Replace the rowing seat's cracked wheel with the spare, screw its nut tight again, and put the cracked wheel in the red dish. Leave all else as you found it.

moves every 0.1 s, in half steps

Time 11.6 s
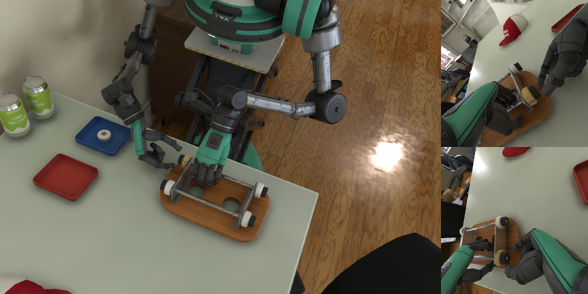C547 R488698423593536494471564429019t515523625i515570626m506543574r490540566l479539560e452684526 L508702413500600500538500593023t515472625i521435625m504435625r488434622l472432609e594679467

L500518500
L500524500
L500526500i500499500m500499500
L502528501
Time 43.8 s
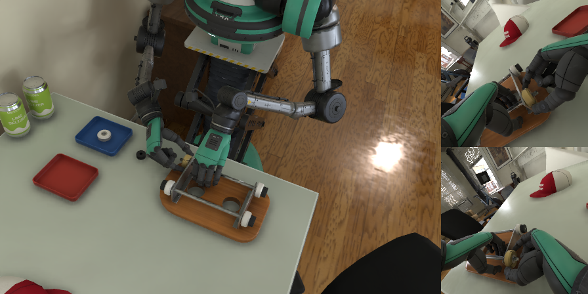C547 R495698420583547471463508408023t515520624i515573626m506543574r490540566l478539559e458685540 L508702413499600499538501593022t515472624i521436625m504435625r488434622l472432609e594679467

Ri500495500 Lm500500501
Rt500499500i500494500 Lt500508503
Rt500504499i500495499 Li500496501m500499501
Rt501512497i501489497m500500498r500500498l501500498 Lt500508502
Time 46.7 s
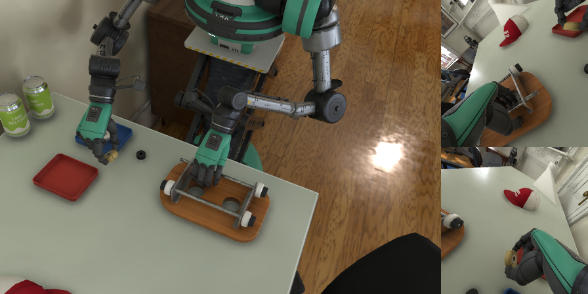C547 R444694416514599497466502406020t515522624i516569625m506545563r490543556l478542550e428671519 L508702413499600499538501593022t515472624i521434625m504435625r488434622l472432609e594679467

R420502462520496561500 Lm500498500
R423508465519496558500 Lt499510502
R431512468518496556500 Lm500498501
R442522472516494550500
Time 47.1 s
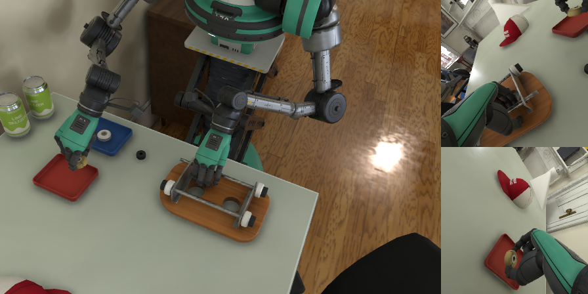C547 R427694410473596510468501405020t515522624i516569625m506545563r490543556l478542550e425665508 L508702413499600499538501593023t515471624i521434625m504434625r488434622l472432609e594679467

R455530477511496540500 Li500501500
R478538485506498524500
R494534493
R501524498
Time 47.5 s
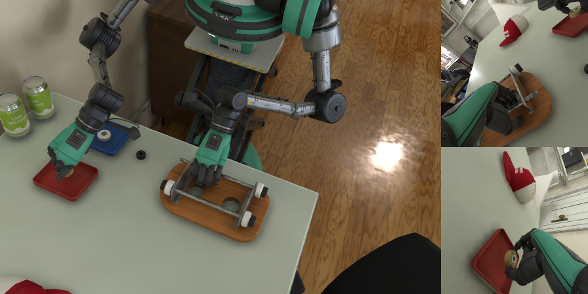C547 R420700407455588515470501405020t515522624i516569625m506545563r490543556l478542550e426664505 L508702413499600499538501593023t515472624i521434625m504434625r488434622l472432609e594679467

hold
Rt503520495
hold
Lt498510501
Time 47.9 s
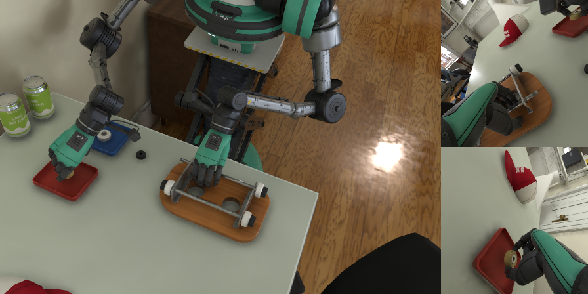C547 R420701408455588514470500405020t516522624i516569625m506545563r490543556l478542550e426665505 L508702413499600499538501593023t515472624i521434625m504434625r488434622l472432609e594679467

R501504498
R499508497 Lm500500501
R499512497 L504530506
R499514497 Lt498509502
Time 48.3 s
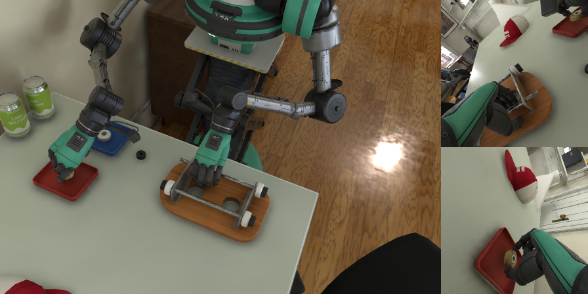C547 R420702408455588514470500405020t516522624i516569625m506545563r490543556l478542550e426665505 L508702412499600499537501593023t515472624i521435625m504434625r488434622l472432609e594679467

R498514499
R496514499 Li499500500
R496514499 Lt498509502m500499500
R499512497
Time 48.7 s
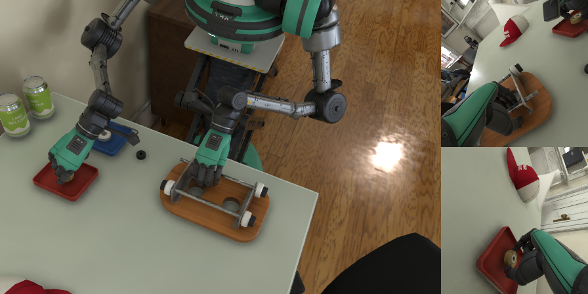C547 R420705408455588514470500405020t516522624i516569625m506545563r490543556l478542550e426665506 L508702413499600499538501593023t515472624i520435625m504434625r488434622l472432609e594679467

R501512498
R501510498
R501510498 Li501501500
R499508497
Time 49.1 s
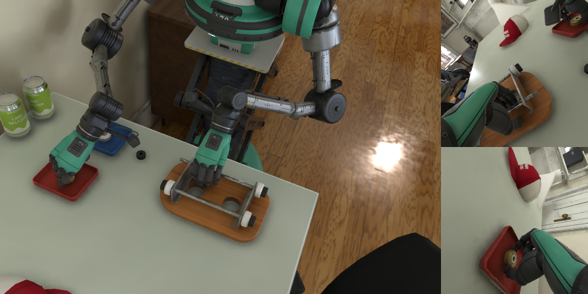C547 R420707408455588514470500405020t516522624i516569625m506545563r490543556l478542550e427666506 L508702413499600500538501593022t515471624i520434625m504433625r488434622l472432609e594679467

R499502497
Lm500501500
Lt498510501
hold
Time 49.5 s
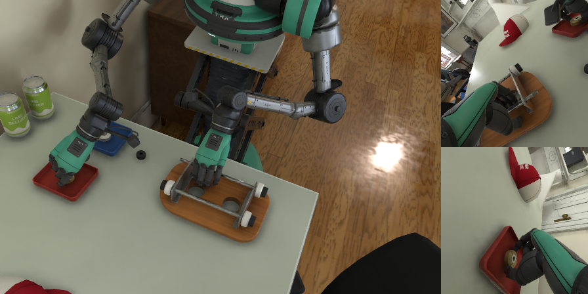C547 R420707408455588514470500405020t516522624i516569625m506545563r490543556l478542550e427666506 L508702413499600500538501593022t515472624i521435625m504434625r488434622l472432609e594679467

Lt498510501
Li500499501m500500501
Rt501519495i502483495
Rt501508498i501492498
Rt500499500i500501500 Li500498500
L504532506i500497500
Rt500498500i500501500
Rt500498500i500501500 Lt498508502
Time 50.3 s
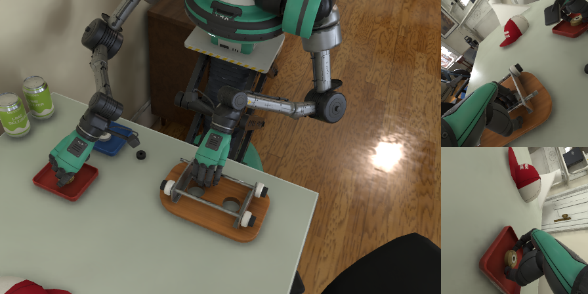C547 R420707408455588514470500405023t516520624i516572625m506545563r490543556l478542550e427666506 L508702413499600499538501593022t515472624i521435625m504434625r488434622l472432609e594679467

Rt500496500i500503500
Rt500493500i500506500m500499505r500499504l500498504 Li500497501
Rt500495500m500499506r500499503l500499503
Rm500500506r500498506l501498505
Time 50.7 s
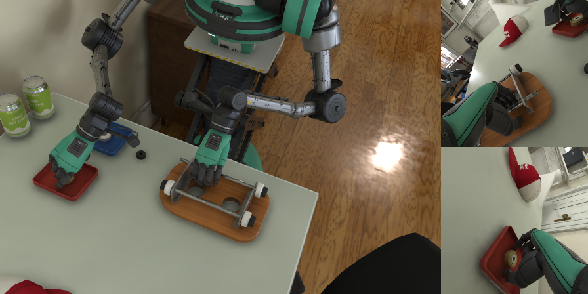C547 R420707408455588514470500405031t515515624i515577625m506544567r490542559l478541553e427666506 L508702413499600499538501593022t515472624i521434625m504434625r488434622l472432609e594679467

Rt499500500m500500506r500499504l501500503
Rt500501500m500499505l500500503
Rr500500502l500500503
Ri500501500r500500502l500500502
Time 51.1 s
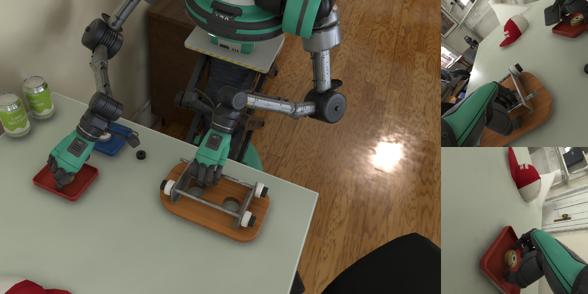C547 R420707408455588514470500405031t515515624i515578625m506543574r490540564l478540558e427666506 L508702413499600499538501593022t515472624i521434625m504434625r488434622l472432609e594679467

Rm500500501r500500502
Rr500500502l501500501
R501494498
R501476498
R502458505l500499501
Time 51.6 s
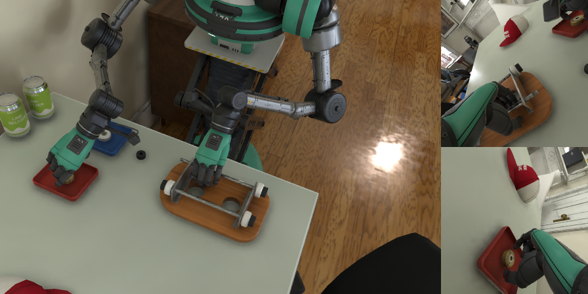C547 R420703408455588514470500405031t515515624i515579625m506543574r490540566l479540559e426665506 L508702413499600499538501593022t515472624i521434625m504434625r488434622l472432609e594679467

R510448525
R522452551
R535466574
R540484589
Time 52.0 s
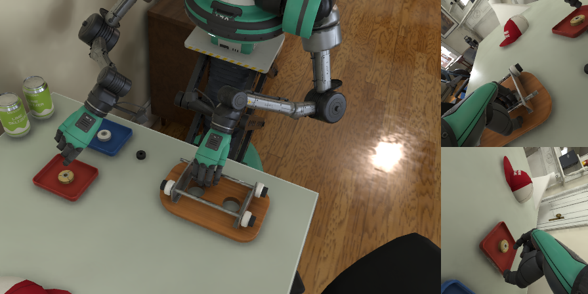C547 R425695419455588514470500405031t515515624i515579625m506543574r490540566l478539560e423665512 L508702413499600499538501593022t515472624i521434625m504434625r488434622l472432609e594679467

R542496594
R541502592e483500564
R538506582
R531510571 Lm500499500
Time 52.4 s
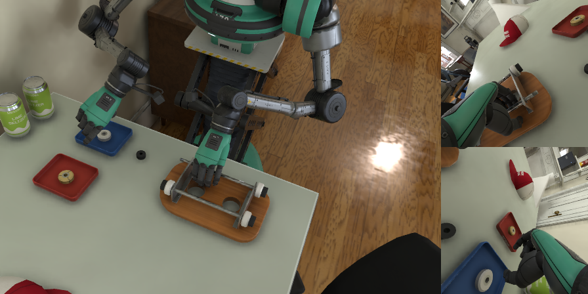C547 R433694437455588513470499405031t515515624i515579625m506543574r490540566l478539560e420666525 L508702413499600499538501593022t515472624i521434625m504434625r488434622l472432609e594678467

R527516561503500499500
R521522548
R514530526 Li501497500
R507532509 Lt498509502
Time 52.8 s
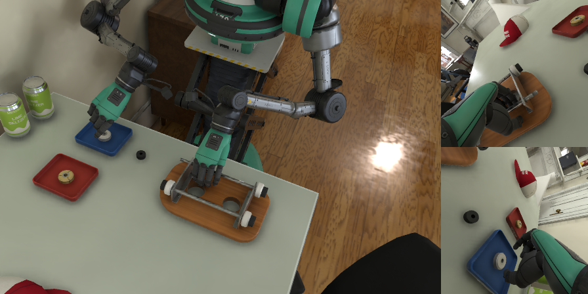C547 R436699446455588514470500404031t515515624i515579625m506543574r490540566l478539560e419666533 L508702413499600499538501593023t515471624i521433625m504433625r488434622l472432609e594679467

hold
R499508497 Lt498510502i500499500
Lm500501501
hold
Li500500501
Lt498510502i500501501
Li499502500
hold
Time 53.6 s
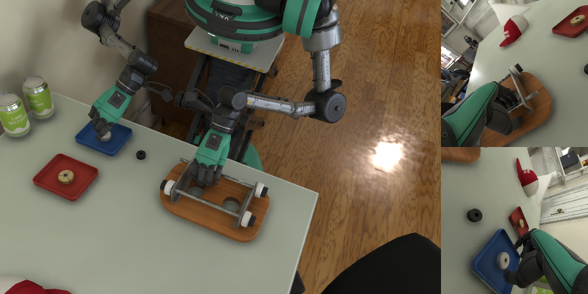C547 R436700446455588514470500405031t515515624i515579625m506543574r490540566l478539560e420666534 L508702413499600499538501593023t515472625i521433626m504435626r488434622l472432609e594679467

hold
R500510500
R501522504 Lt498510501i500501500
R500530506
R499528504 Lm501500500
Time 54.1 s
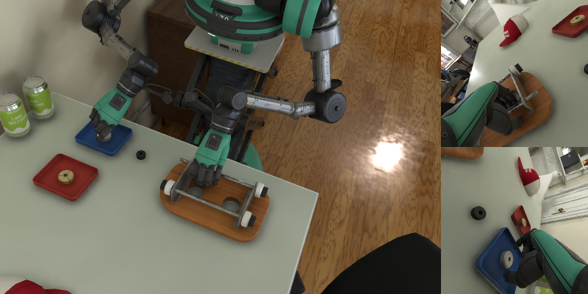C547 R436704447455588514470500405031t515515624i515579625m506543574r490540566l478539560e420667535 L508702413499600499538501593022t515472624i521434625m504435625r488434622l472432609e594679467

R500518500
Li501500500m500499500
hold
R499502497t500501500i500499500 Lt499509502
Rt500505500i500495500
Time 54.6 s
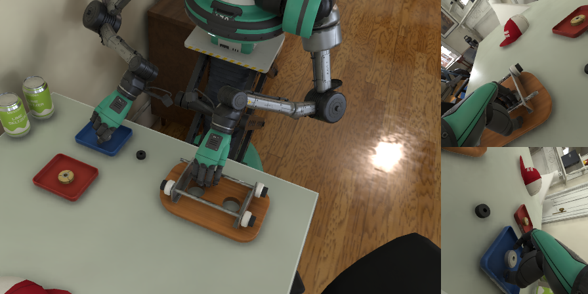C547 R437706447455588514470500404031t515515624i515579625m506543574r490540566l478539560e420667536 L508702413499600499537501593023t515472624i521434625m504435625r488434622l472432609e594679467

hold
Rt500504500i500495500
Rt500504500i500495500
Ri500495500
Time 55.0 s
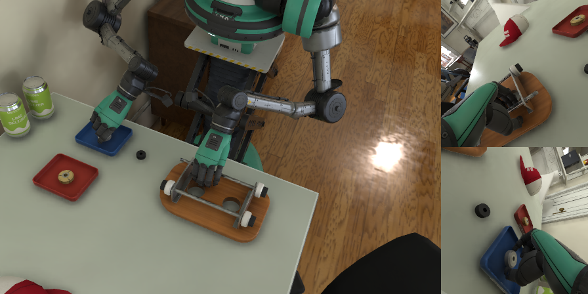C547 R436706447455588514470500405022t515521624i516572625m506543574r490540566l478539560e420667536 L508702413499600500537501593022t515471624i521434625m504434625r488434622l472432609e594678467

Rt500503500i500495500 Li500501500
Rt500504499i500495499l501500499
Rt501512498i501489497m500500497r500500498l501500498 Lm500499501
Rt501519496i502482495r500500497l501500497
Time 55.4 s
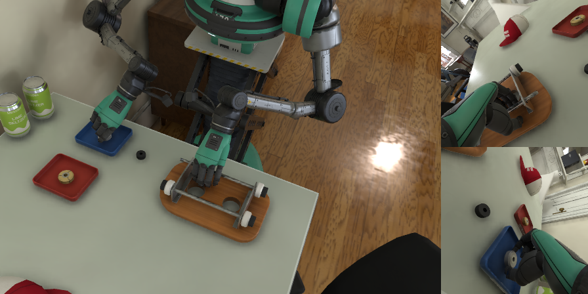C547 R436706447455588514470500405020t515522624i515570625m506543573r490540565l479539559e420667536 L508702413499600499537501593022t515472624i521434625m504434625r488434622l472432609e594678467

Rt501520495i502482495m500500497r500500497 Lt498510501
Rt501521495i502481495m500500497r500500497l501500497
Rm500500497r500500497
Rm500500497l500500498 Li499500500
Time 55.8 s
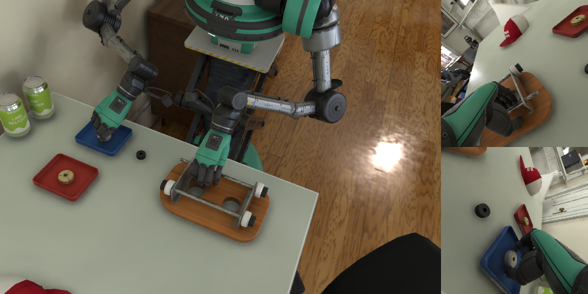C547 R436706447455588514470500405019t515523624i514570625m507543569r490540561l479539555e420667536 L508702412499600499537501593023t515472624i521435625m504435625r488434622l472432609e594679467

Ri503480494m500500497r500501497l500500498
hold
R501494498t501519495m500500497r500501497l500501498 Lt498509502m500498501
R501476498498500495500 Lt498508502
R501456496495500485500 Lm500497501
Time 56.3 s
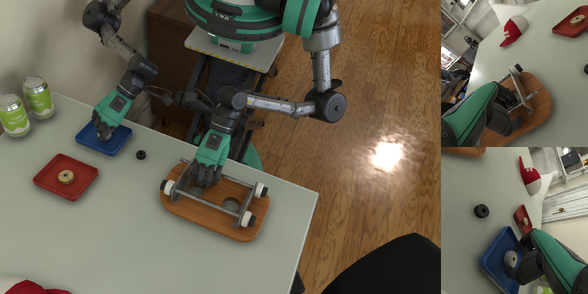C547 R436705448456588514470500405019t515523624i514570625m507544565r490541558l479540553e420666536 L508702413499600499538501593023t515472624i521435625m504435625r488434622l472432609e594679467

R512446490489502466500t501520495m500501498r500501499l500501499
R526448482486504450500e488488510
R541462475483506443500 Lt499509502
R550476469483506441500r500501499l500501499 Li501500500
